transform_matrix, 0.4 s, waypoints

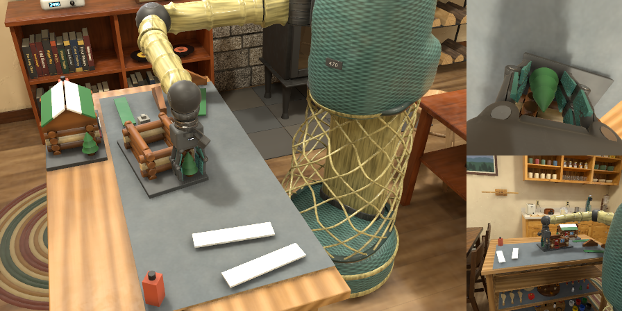R 754 -125 45, 0 -1 -100, 93 -38 0, 58. Base. Camera 1498 679 851, -62 -53 -57, -65 76 -1
matrix: 0.376 0.927 0.000 0.754 0.927 -0.376 -0.011 -0.125 -0.010 0.004 -1.000 0.045; gripper: 0.058
base: 0.000 0.000 0.000

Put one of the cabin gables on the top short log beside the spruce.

matrix: 0.376 0.927 -0.001 0.754 0.927 -0.376 0.003 -0.125 0.003 -0.002 -1.000 0.051; gripper: 0.061
base: 0.000 0.000 -0.001
